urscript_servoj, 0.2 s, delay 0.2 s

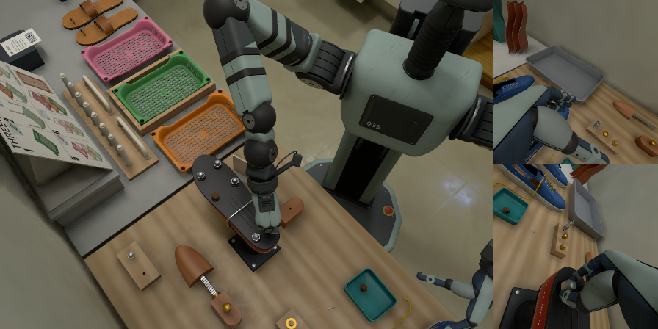R joints 154 41 27 128 26 -3 -47, 452 -169 189, 0 0 -100, 83 56 0, 5, tips 13 27 104, 13 52 105, 6 37 53, -9 36 47. L joints 145 50 65 111 57 -8 36, 529 156 355, 24 -75 -61, -78 -52 33, 81, tips 13 10 103, 18 -89 104, 3 -89 105, -11 -90 102. Torso joints 675. Base. Camera 775 -75 1093, -43 -21 -88, -43 90 0
servoj([2.6805, 0.7193, 0.4750, 2.2304, 0.4475, -0.0469, -0.8145]) # right
rq_move(239) # right
set_thumb([0.013, 0.027, 0.104]) # right
set_index([0.013, 0.052, 0.105]) # right
set_middle([0.006, 0.037, 0.053]) # right
set_ring([-0.009, 0.036, 0.047]) # right
servoj([2.5233, 0.8759, 1.1258, 1.9373, 0.9954, -0.1476, 0.6244]) # left
rq_move(0) # left
set_thumb([0.013, 0.010, 0.103]) # left
set_index([0.018, -0.089, 0.104]) # left
set_middle([0.003, -0.089, 0.105]) # left
set_ring([-0.011, -0.090, 0.102]) # left
set_torso([0.675])
set_base([0.000, 0.000, 0.0000])

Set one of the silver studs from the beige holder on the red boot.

servoj([2.5924, 0.4272, 0.7388, 2.3000, 0.9694, 0.1277, 0.2737]) # right
rq_move(255) # right
set_thumb([0.013, 0.033, 0.102]) # right
set_index([0.014, 0.044, 0.103]) # right
set_ring([-0.009, 0.036, 0.046]) # right
servoj([2.5244, 0.8758, 1.1263, 1.9380, 0.9963, -0.1477, 0.6256]) # left
set_base([0.000, 0.000, -0.0001])
